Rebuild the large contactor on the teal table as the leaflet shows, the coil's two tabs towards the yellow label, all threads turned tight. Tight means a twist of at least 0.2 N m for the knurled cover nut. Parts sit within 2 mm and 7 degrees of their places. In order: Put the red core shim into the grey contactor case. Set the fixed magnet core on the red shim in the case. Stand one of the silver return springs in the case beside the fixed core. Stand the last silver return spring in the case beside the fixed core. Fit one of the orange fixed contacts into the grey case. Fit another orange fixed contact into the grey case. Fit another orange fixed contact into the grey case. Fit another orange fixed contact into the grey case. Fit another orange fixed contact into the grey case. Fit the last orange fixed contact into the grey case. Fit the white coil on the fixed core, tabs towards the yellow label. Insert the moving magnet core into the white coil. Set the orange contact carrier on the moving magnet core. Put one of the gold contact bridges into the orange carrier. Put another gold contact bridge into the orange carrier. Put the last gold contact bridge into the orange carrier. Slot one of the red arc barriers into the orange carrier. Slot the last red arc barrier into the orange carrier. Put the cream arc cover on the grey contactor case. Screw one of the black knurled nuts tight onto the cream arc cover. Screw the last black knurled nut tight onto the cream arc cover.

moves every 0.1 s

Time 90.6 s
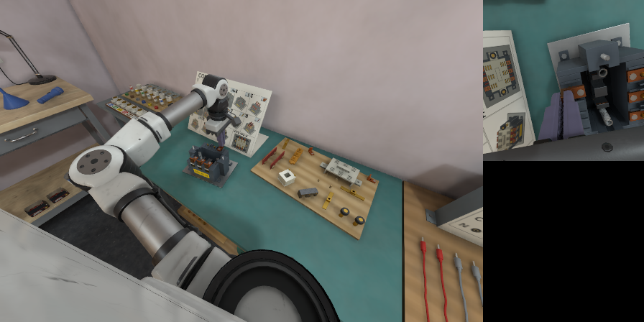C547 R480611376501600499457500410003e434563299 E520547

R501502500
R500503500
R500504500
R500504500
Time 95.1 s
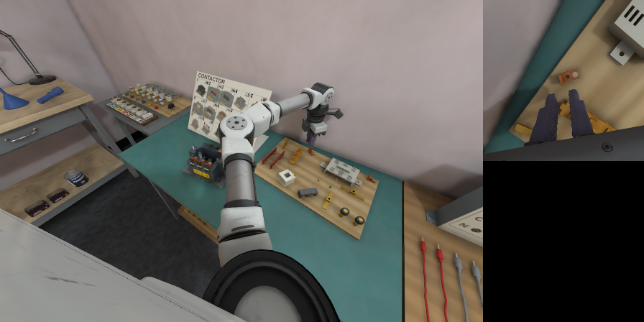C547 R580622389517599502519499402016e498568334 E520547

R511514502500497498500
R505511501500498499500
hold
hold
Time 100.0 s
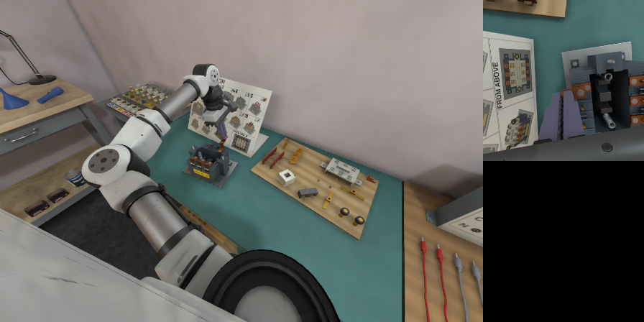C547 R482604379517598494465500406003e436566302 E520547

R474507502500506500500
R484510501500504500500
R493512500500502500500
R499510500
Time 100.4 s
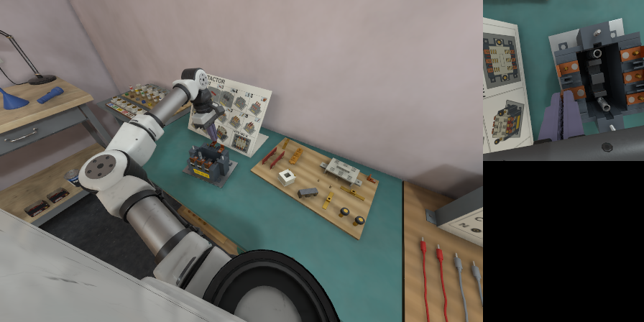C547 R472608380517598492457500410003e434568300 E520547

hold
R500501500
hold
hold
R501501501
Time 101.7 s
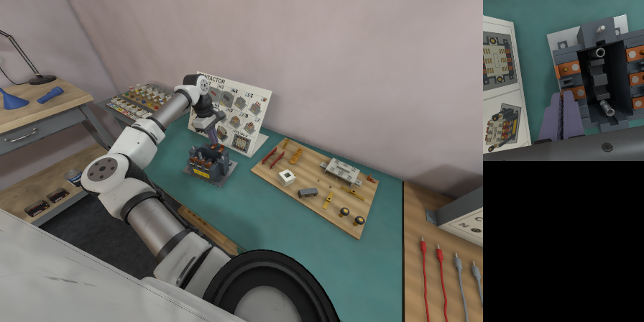C547 R472612380517598492457500410003e434570300 E520547

R500505500
R500505500
R500504500
hold
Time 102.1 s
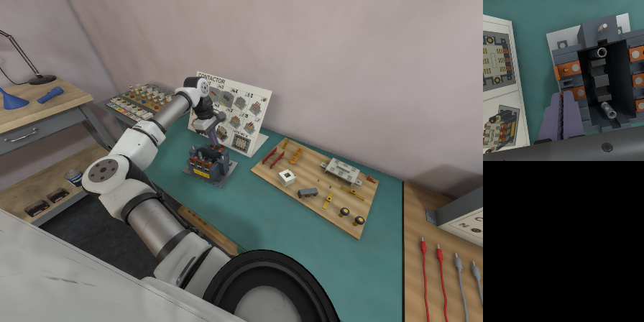C547 R472614380517598492457500410003e434571300 E520547

R500501500
hold
hold
R500501500500500500513
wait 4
R500500500
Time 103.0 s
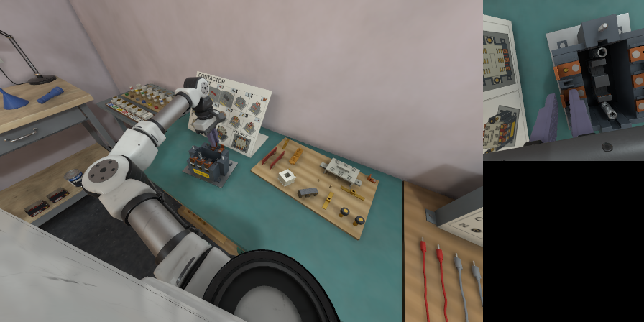C547 R472614380517598492457500410016e434571300 E520547

R500496500
R501489500500499501500
R506485499500496501500
R516487497500493501500
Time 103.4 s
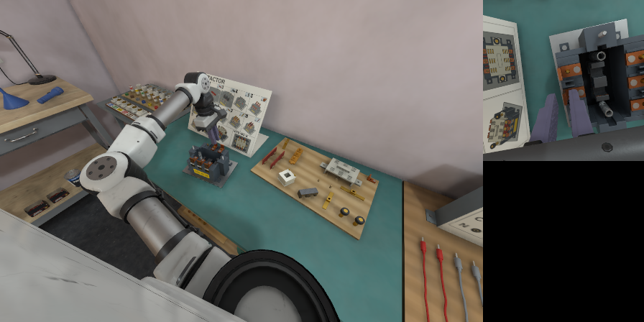C547 R474609379516598493461500408016e434569300 E520547

R529492495500490501500
R540495492500488501500
R548497490500487501500
R553498490500487501500
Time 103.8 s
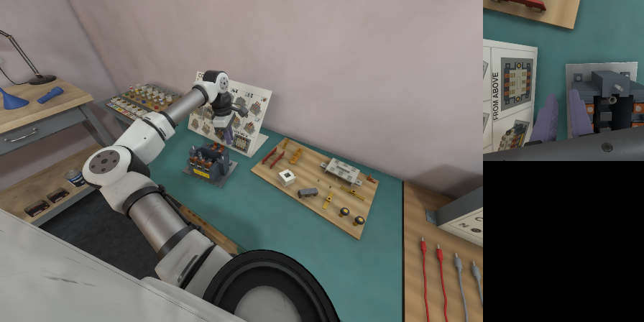C547 R492607376515599496478499403016e436566302 E520547

R556500489500487501500
R556501489500488500500
R556501489500488500500
R555501489500488500500
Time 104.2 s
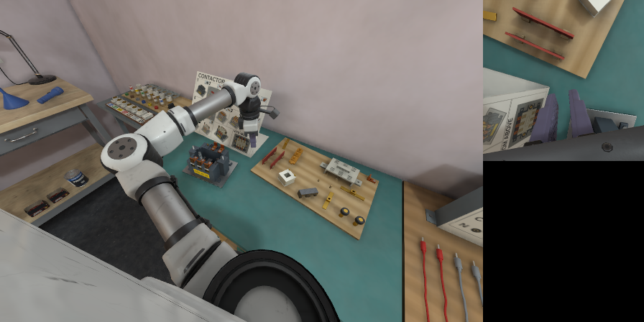C547 R516608371514599498496499400016e443563308 E520547

R555502489500488500500
R555503489500488500500
R555502489500488500500
R556502489500488500500
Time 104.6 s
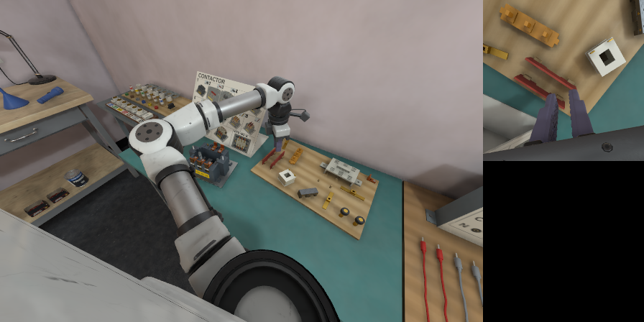C547 R539609366514599501513499401016e453560317 E520547

R555503489500488500500
R555503489500488500500
R555503489500488500500
R556504490500488500500
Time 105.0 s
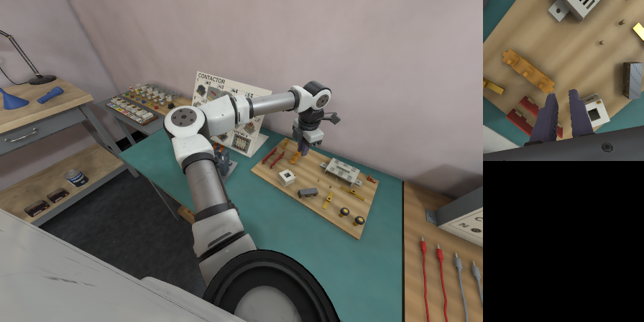C547 R563610361513599502531498405016e469557325 E520547

R555504490501488500500
R555504489501488499500
R555505489501488499500
R555506489501488500500
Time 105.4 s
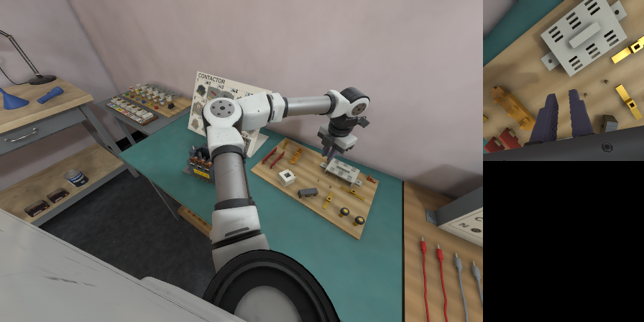C547 R586612357512599505547499412016e489555331 E520547

R555506490501488500500
R555506490500488499500
R554507489500488499500
R554509489501487499500
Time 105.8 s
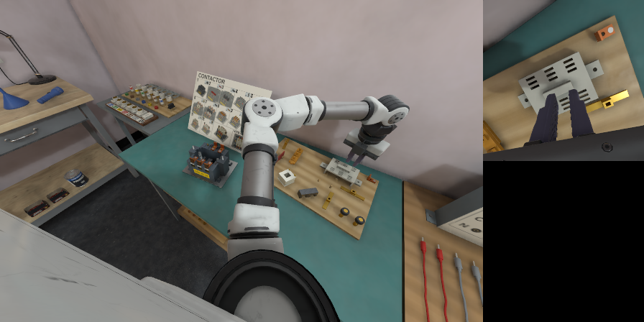C547 R610615352511599507562499422016e511556332 E520547

R551511490501487499500
R546512491501488499500
R538513493501490499500
R529515495501491499500
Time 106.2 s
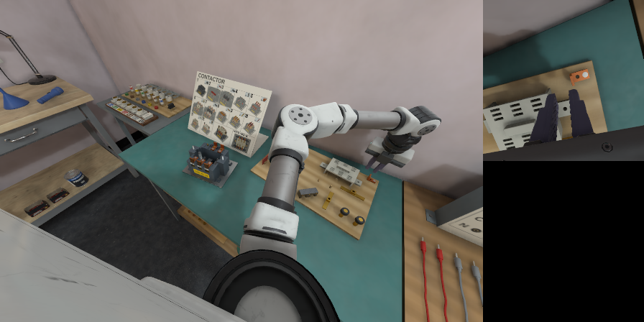C547 R628621348510599510575499434016e531559329 E520547

R519516497501492499500
R509515498501495499500
R503511499
hold
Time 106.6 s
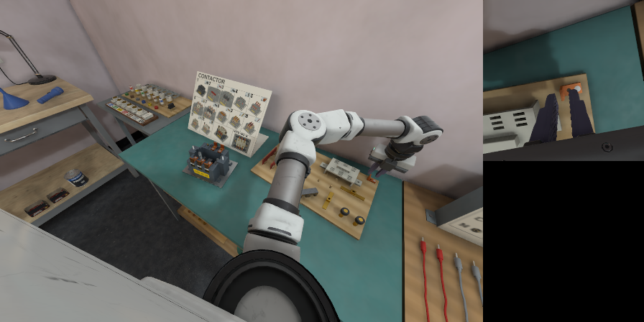C547 R632626347510599511579499438016e537562328 E520547

R500501500
hold
hold
R498503502499500501500
R498505502498500501500
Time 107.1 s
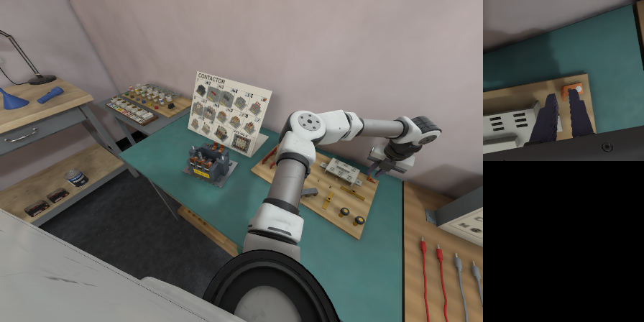C547 R631626348510599511579499438016e537562328 E520547

R499507502
R499508501
R499508500
R500507500
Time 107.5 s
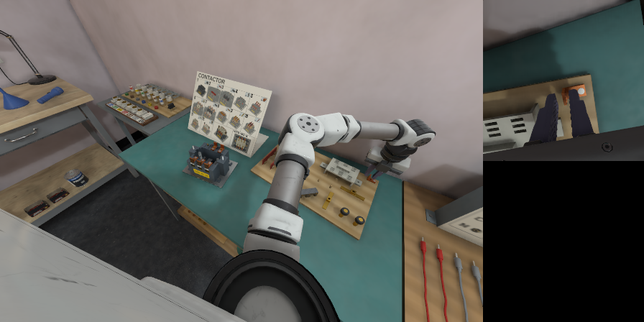C547 R631630348509599510579499438016e537564328 E520547

R500505500
R500503500
R500502500
hold
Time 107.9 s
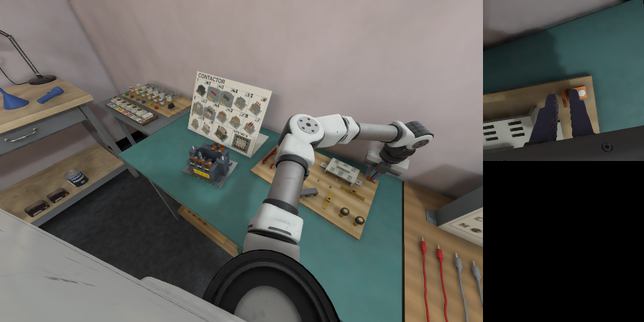C547 R631631348509599510579499438016e537565328 E520547

hold
hold
R500499500500500500484
hold
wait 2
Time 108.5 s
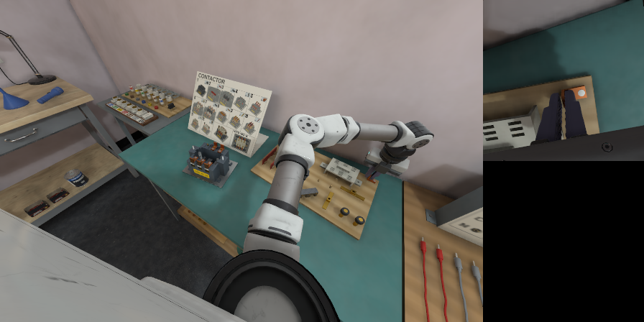C547 R631631348509599510579499438004e537565328 E520547

hold
hold
R500495500
R500486500
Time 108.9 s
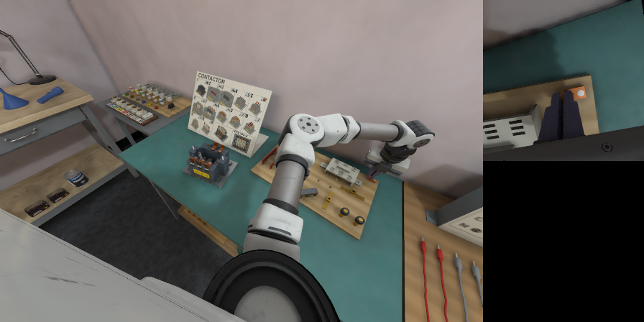C547 R631630348509599510579499438003e537564328 E520547

R500477500
R499472500500501500500
R493473502500504501500
R483477504500507501500
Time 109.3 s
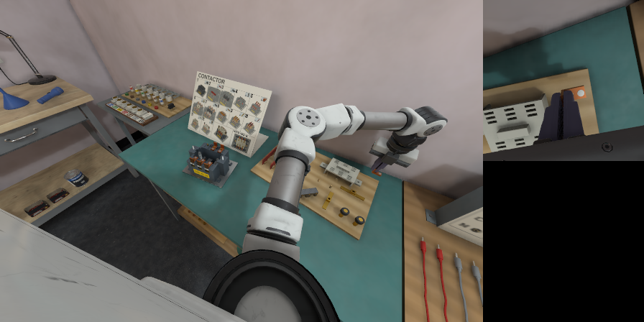C547 R629619349509599510576499435003e535559328 E520547

R469481506499510501500
R456484509499512501500
R447487511499513501500e447495509
R440489512499514501500
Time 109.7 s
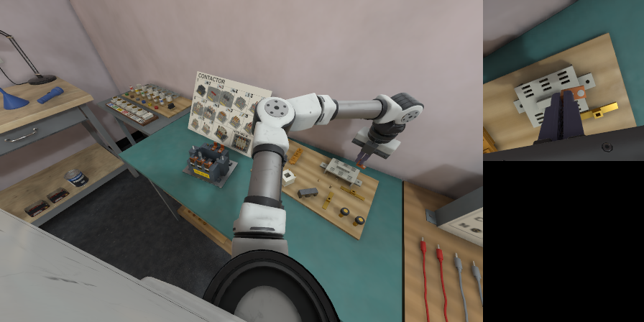C547 R610612353510599508563500423003e518555331 E520547

R437490513499514501500
R436491513499514501500
R436493513499514501500
R436494513499514501500
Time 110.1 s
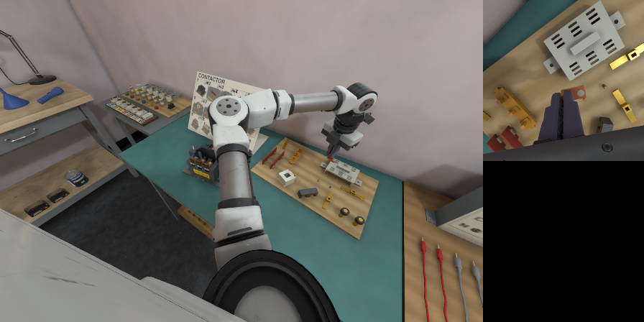C547 R582609358511599505546500411003e493554331 E520547

R437495513499513501500
R437495513499513501500
R436495513500513500500
R436496513500513500500
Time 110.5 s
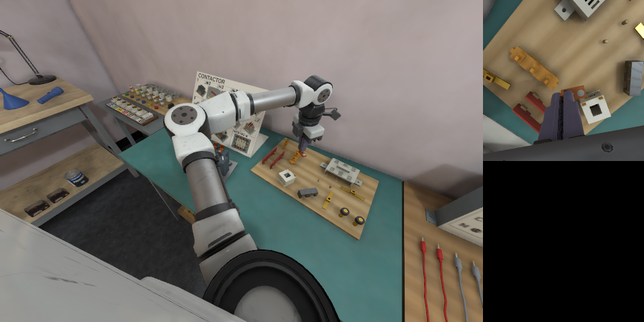C547 R555607364511599503528500404003e470555325 E520547

R436497513499513501500
R436496513499513501500
R436497513500513500500e463512478
R436497514500513500500
